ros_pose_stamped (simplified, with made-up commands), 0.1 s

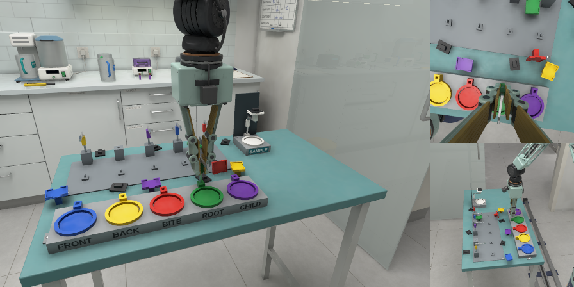R 411 -532 90, 1 0 -100, -1 -100 0, 11. Base. Camera -153 -353 411, 85 -33 -41, -35 -94 2
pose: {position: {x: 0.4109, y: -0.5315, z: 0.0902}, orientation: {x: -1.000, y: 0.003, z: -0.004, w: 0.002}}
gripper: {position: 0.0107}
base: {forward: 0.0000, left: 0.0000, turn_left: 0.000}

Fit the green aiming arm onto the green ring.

pose: {position: {x: 0.4109, y: -0.5316, z: 0.0862}, orientation: {x: -1.000, y: 0.003, z: -0.004, w: 0.001}}
gripper: {position: 0.0077}
base: {forward: 0.0000, left: -0.0001, turn_left: 0.000}
